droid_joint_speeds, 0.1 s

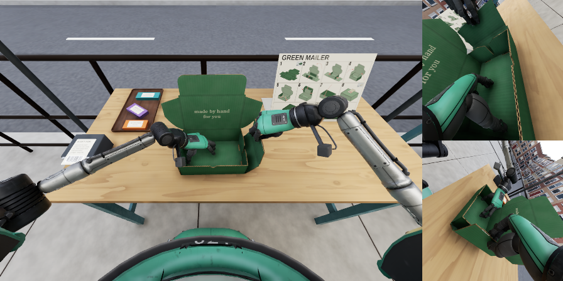R joints 16 46 -14 118 76 -73 -62, 433 -170 140, 32 5 -95, 4 100 6, 0, tips 14 40 124, 23 52 125, 5 54 125, -10 42 56, -22 42 51. L joints 41 42 -63 104 59 -49 -14, 430 42 16, 2 -2 -100, -43 90 -3, 96, tips 15 9 124, 24 -102 126, 7 -101 125, -10 -40 66, -22 -39 59. Torso joints 287. Base. Head 0 49. Camera 110 0 553, 60 0 -80, 0 -100 0

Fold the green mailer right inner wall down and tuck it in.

[0.58, -0.29, -0.66, 0.07, -0.63, -0.37, 0.59, 1.00, 0.000, 0.000, 0.000, 0.000, 0.000, 0.000, 0.000, 0.000, 0.000, 0.000, 0.000, 0.000, 0.000, 0.000, 0.000, 0.00, 0.00, 0.00, 0.00, 0.00, 0.00, 0.00, 0.01, 0.000, 0.000, 0.000, 0.000, 0.000, 0.000, 0.000, 0.000, 0.000, 0.000, 0.000, 0.000, 0.000, 0.000, 0.000, 0.000, 0.000, 0.000, 0.00, 0.00, 0.00]
